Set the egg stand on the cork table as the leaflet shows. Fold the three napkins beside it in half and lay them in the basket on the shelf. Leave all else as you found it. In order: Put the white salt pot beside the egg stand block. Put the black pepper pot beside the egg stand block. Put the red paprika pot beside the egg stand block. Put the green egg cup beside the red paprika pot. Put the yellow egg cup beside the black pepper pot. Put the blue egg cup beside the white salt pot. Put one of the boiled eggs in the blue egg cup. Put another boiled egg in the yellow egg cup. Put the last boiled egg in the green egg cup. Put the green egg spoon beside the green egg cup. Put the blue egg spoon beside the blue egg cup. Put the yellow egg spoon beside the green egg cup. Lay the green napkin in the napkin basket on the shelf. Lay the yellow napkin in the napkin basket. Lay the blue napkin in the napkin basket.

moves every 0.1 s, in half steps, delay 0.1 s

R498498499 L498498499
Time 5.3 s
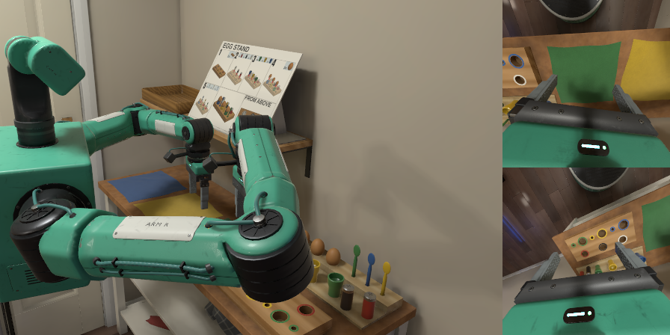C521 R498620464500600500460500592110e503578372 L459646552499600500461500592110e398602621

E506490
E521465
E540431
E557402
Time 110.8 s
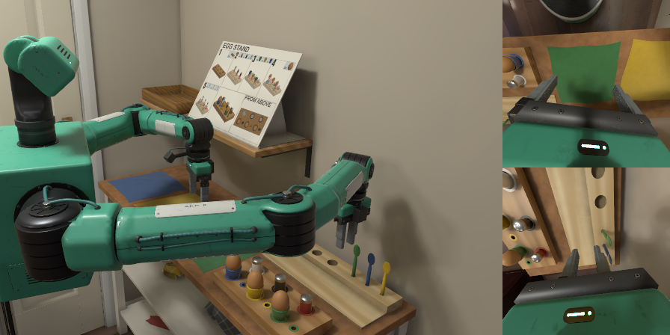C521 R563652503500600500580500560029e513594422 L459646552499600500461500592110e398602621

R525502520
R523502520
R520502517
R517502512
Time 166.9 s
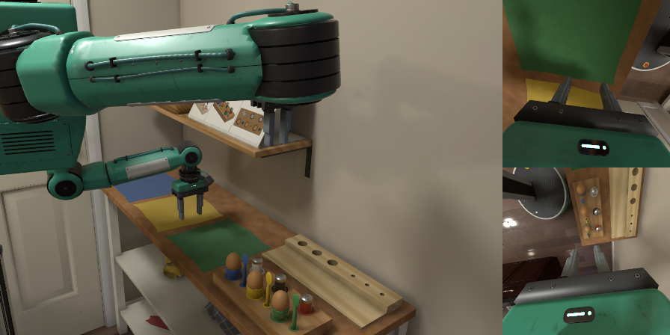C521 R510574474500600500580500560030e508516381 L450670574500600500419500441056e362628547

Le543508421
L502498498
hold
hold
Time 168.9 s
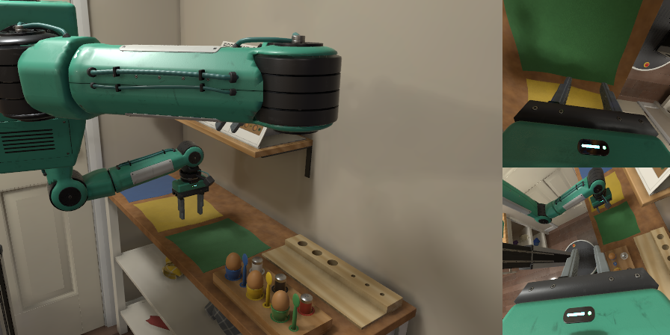C521 R480573500452573549585526546030e509525380 L451670574500600501419500441056e369630531

R462444565530540560500e500534494
R480442562526546562500e498538494
R500446558523550565500e497542492
R524452552519554565500e496542496
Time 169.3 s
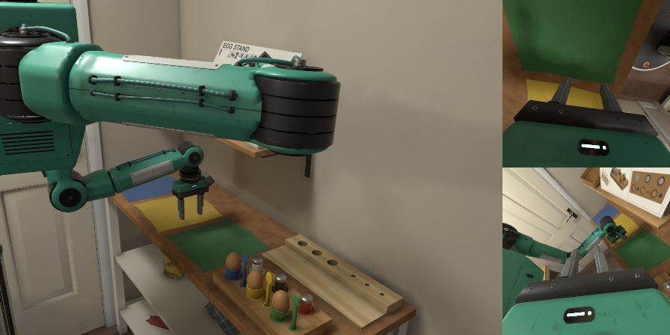C521 R473561514447536577578556527030e509532379 L451670574500600501419500441056e369630531

R541466545513558565500e496542496
R551476539507558566500e498534498
R558490532501558564500
R562506524496558560500
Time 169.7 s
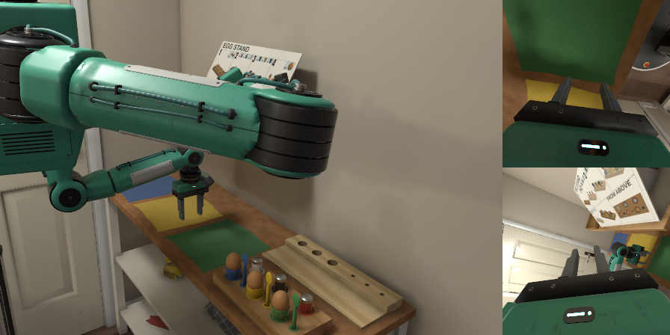C521 R483555524474510596549587504030e508539378 L451670574500600501419500441056e369631531

R559528514490558557500e501528510
R554550502482558555500e501530512
R547570489476556554500e501526514
R536584475469552550500e501524512
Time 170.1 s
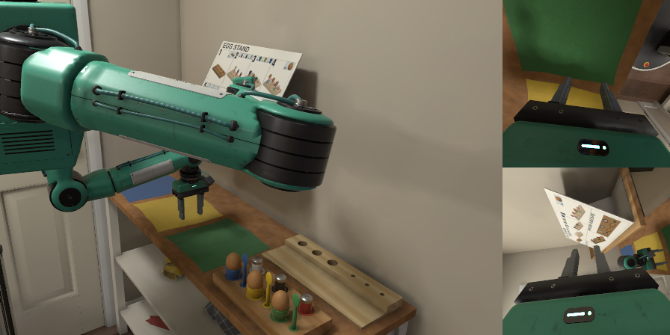C521 R496563526512518598504598482030e508544381 L451670574500600501419500441056e369630531

R521594462465548547500e501520512
R507598451461544543500e501518514
R494596442459538539500e501514512
R481592435456534535500e501514512
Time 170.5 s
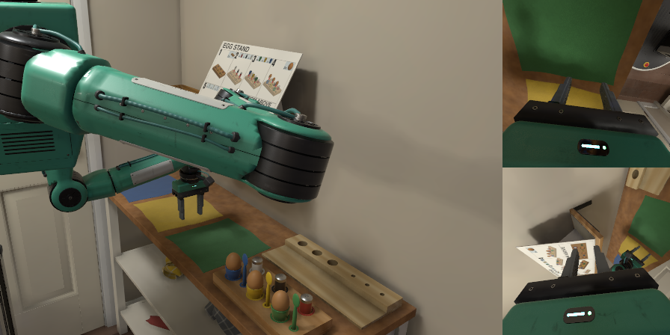C521 R500584517532550580462584462030e508549383 L451670574500600501419500441056e369630531

R471584432456530531500e503510512
R463574428458524529500e499512514
R461562431460520525500e501510510
R461552433461516521500e499514512
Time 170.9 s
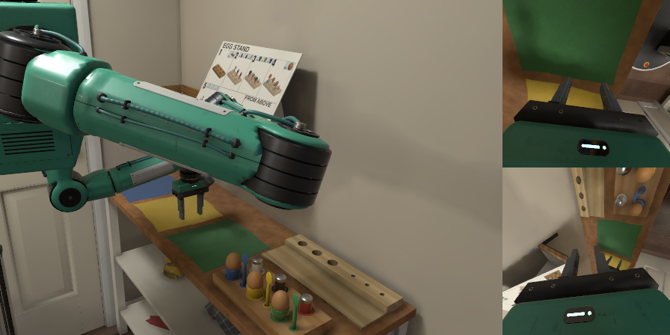C521 R494601501532579552436558450030e508552385 L451670574500600501419500441056e369630531

R461540437463514517500e501514510
R464530442467510514500e501508510
R468522450473508512500e501504508
R475516460479506510500e500504506
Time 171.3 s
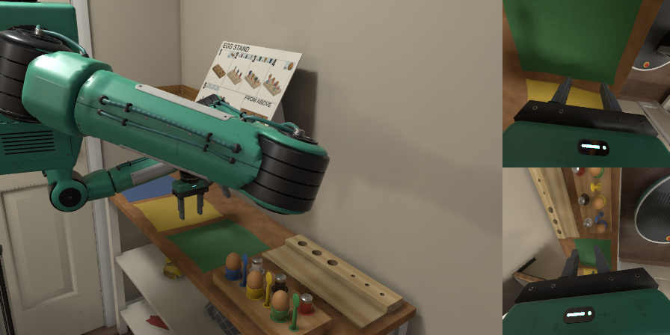C521 R487610488525593527425536444030e508555386 L451670574500600501419500441056e369630531

R480510469482504507500e502504502
R484504479488502505500e500504504
R491502491494500502500
hold
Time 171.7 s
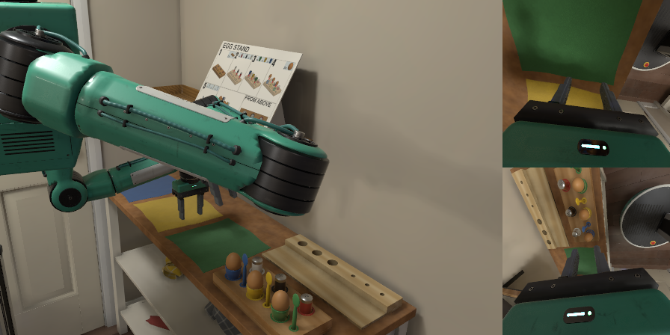C521 R483612481521597516422526443030e508556387 L451670574500600501419500441056e369631531

hold
R497504508
R493514521498500502504
R492524533496500504500
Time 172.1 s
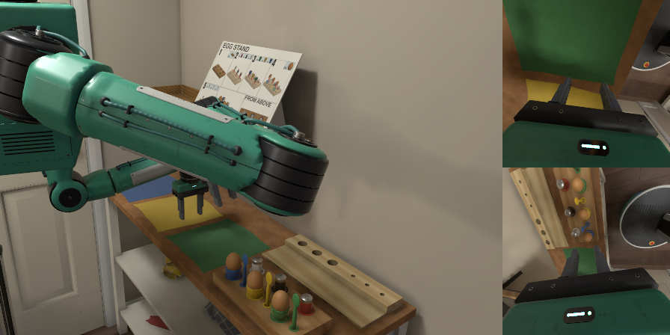C521 R483613483520597515422525442030e508556388 L451670574500600501419500441056e369631531

R489532545496500506507
R488540557494500506500
R485548565494500506505
R483552571495500508500
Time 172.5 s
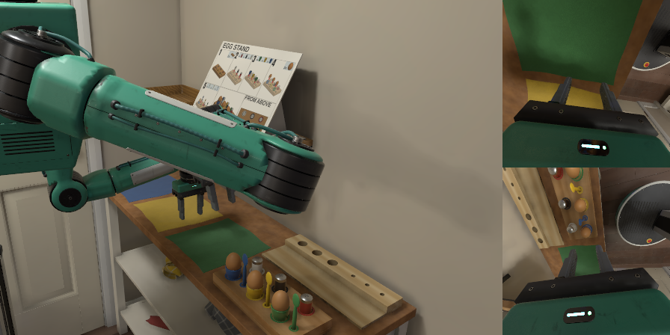C521 R481621494516598511421519442043e508561399 L451670574500600501419500441056e369631531

R483554573495500508504
R483556573495500508500
R483556575495500508505 L498498498
R483556575495500510500
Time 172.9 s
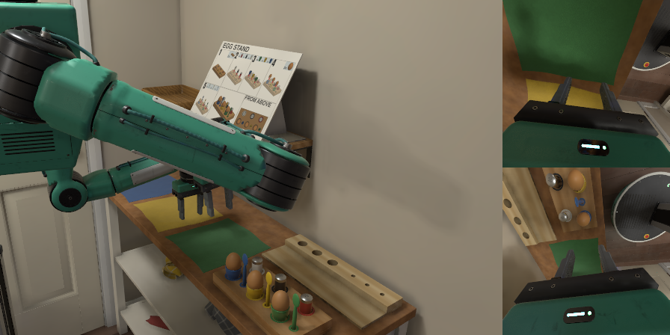C521 R478634510509599506420511441052e506569417 L451670574500600501419500441056e369631531

R485556573495500508504
R487558565495500508500e471524574
R490556557495500508500
R497554546
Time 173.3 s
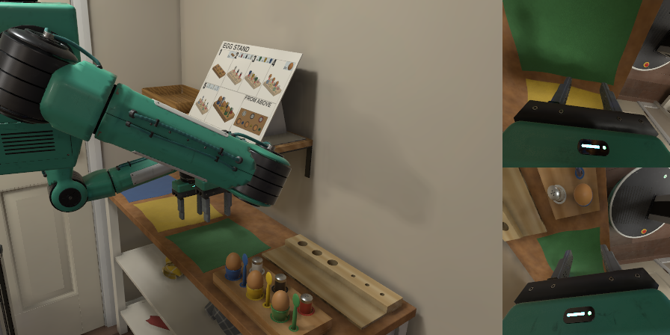C521 R475647526502600501420502441056e500576435 L451670574500600501419500441056e369631531

R503554536
R506556528
R508558522
R509554517
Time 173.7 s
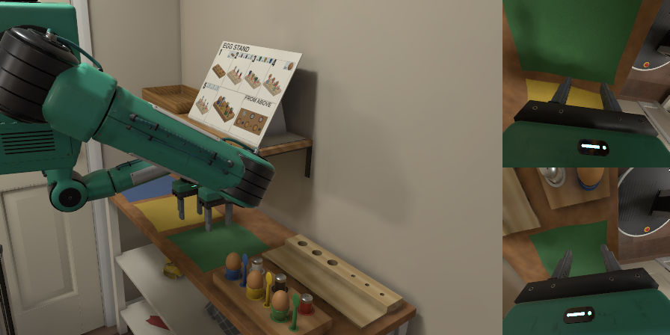C521 R476660534500600500420500441056e494581444 L451670574500600501419500441056e369630531

R509548515
R507536512
R504524506500500500500
R502510502
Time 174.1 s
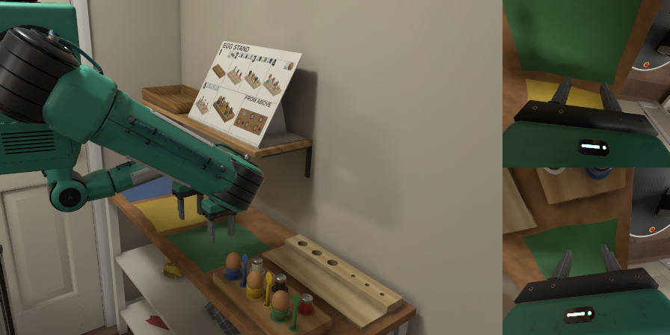C521 R477670537500600500420500441056e489586449 L451670574500600500419500441056e369630531

hold
R498498498
hold
E498501
E482510
E453525
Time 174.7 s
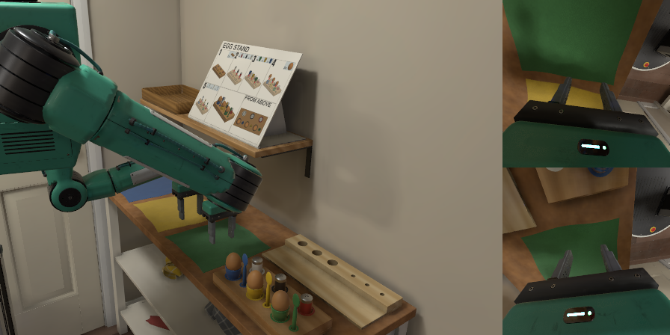C521 R477671538500600500420500441056e488586450 L451670574500600500419500441056e369630531

E419543
E392558
E380564
E386561
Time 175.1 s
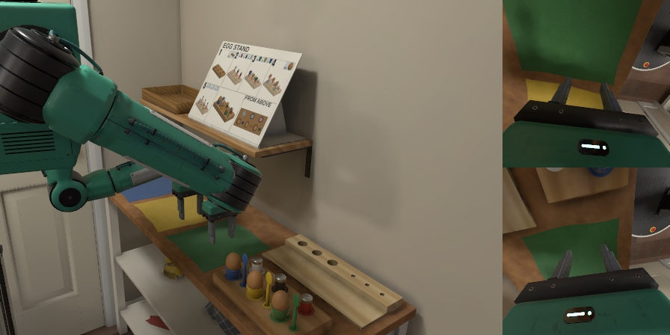C521 R477671538500600500420500441056e488586450 L451670574500600500419500441056e369630531

E409549
E444530
hold
hold
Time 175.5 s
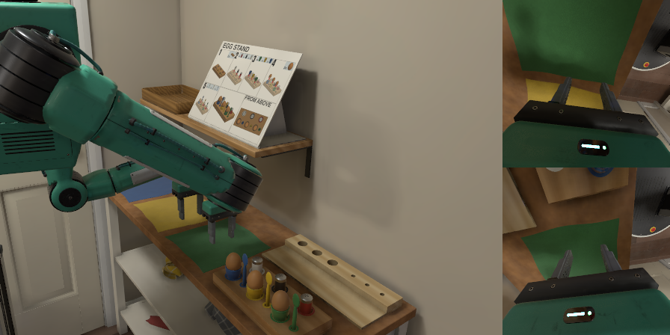C521 R477671538500600500420500441056e488586450 L451670574500600500419500441056e369630531

hold
hold
hold
hold
R506504500 L506504503
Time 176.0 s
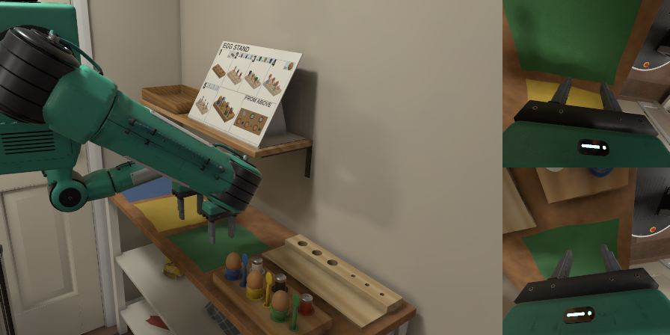C521 R477671538500600500420500441056e488586450 L451670574500600500419500441056e369630531

R513512504 L514512505
R519520509 L520520508
R522524512 L526524510
R523526511 L527526512
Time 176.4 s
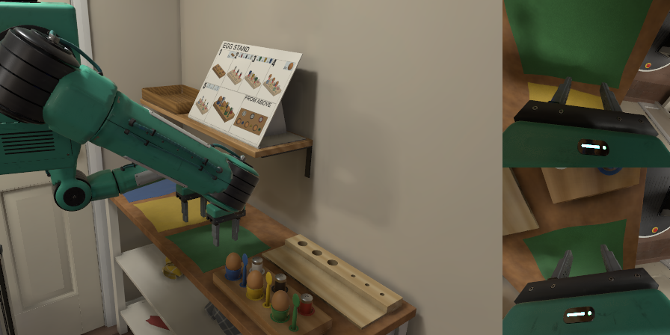C521 R481674540500600500420500441056e486587451 L454674576500600500419500441056e372630532

R522524509 L526526510
R517522508 L522522509
R514520505 L516520507
R510520501 L510518504
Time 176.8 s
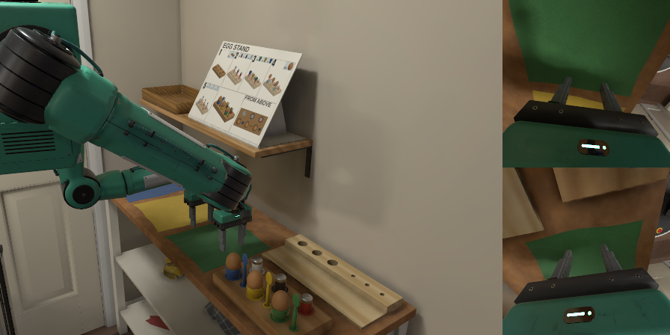C521 R485680542500600500420500440056e482589456 L460680578500600500419500441056e377630534

R503518500 L504518501
R501516499 L501516499
R500514497 L500514497
R499508499 L500508497
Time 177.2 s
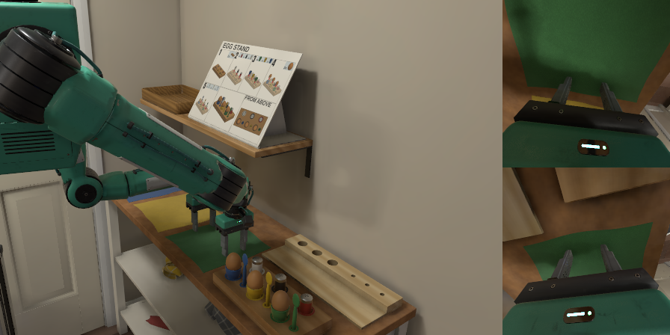C521 R487684543500600500420500440056e480590458 L461684579500600500419500441056e379629535

hold
hold
hold
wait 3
R498498496e503494503
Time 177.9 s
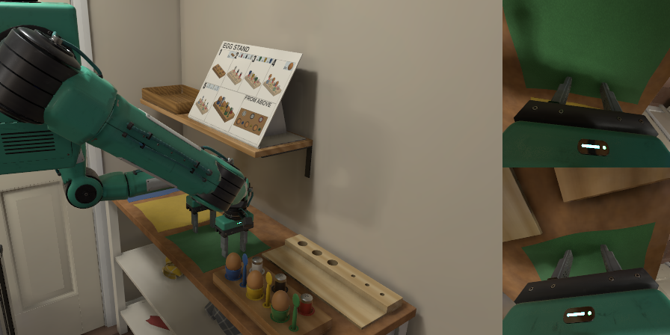C521 R487685543500600500420500440056e479591458 L461685579500600500419500441056e379629535

hold
hold
hold
R500500497 L499500499
R500502497 L499504499
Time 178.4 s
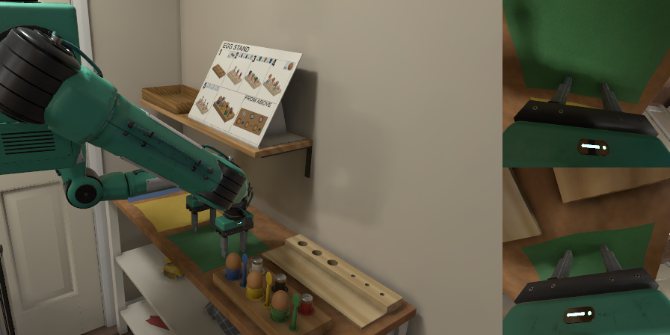C521 R487685543500600500420500441056e479590458 L461685579500600500419500441056e379629535

R499504499 L497504497
R499504499 L497504497
R500504497 L499504499
R500504497 L500504497
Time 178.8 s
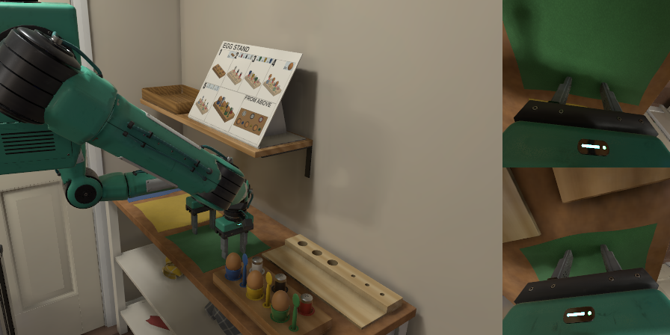C521 R487687543500600500420500440056e479590459 L461687579500600500419500441056e378629535

L500504497
hold
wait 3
R498502496500500500493 L500504497500498500493
R498500496500500500490 L500502497500498500490
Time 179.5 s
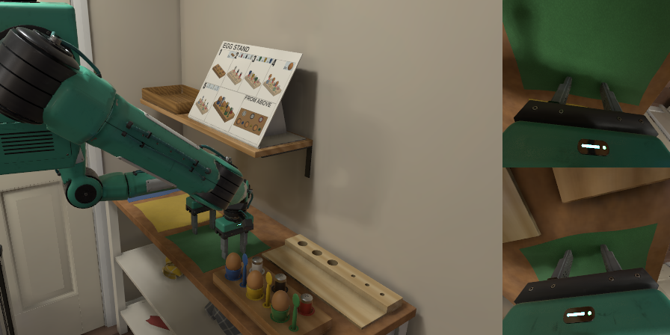C521 R487687543500600500420500440056e478590459 L461687579500600500419500441056e379629535

R500500497500500500490 L499502499500500500490
R500500497500500500497
L497502497
R498500496500500500493 L497502497500500500493
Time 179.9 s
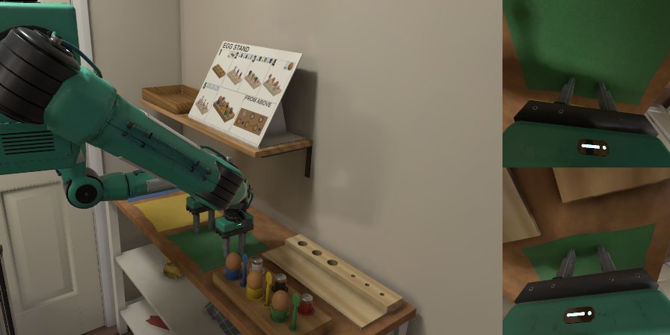C521 R487687543500600500420500440043e478590459 L461687579500600500420500440043e379629535

hold
hold
R500500497500500500494 L499502499500500500493
hold
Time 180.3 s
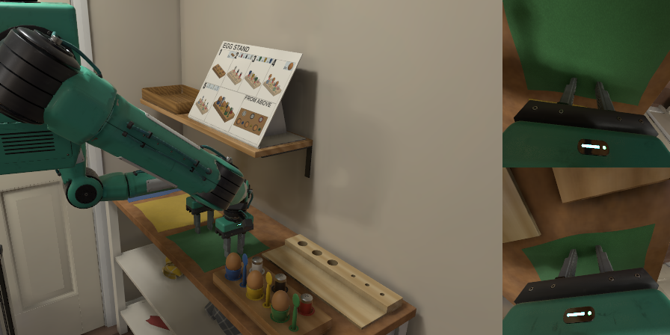C521 R487687543500600500420500440037e478590459 L461687579500600500420500440037e379629535

hold
R500500497500500500493 L499502499500500500493
hold
R499500499501500499493 L499502499500500500493
